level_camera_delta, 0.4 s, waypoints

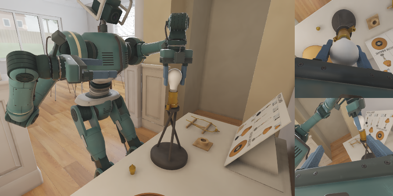R -137 63 502, 80 7 60, 58 21 -79, 110. L 106 124 577, 0 100 1, 98 0 17, 56. Base. Camera 473, 0 31 95, 100 -2 0

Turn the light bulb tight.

R500500500 L498500500500422500512 B500500500
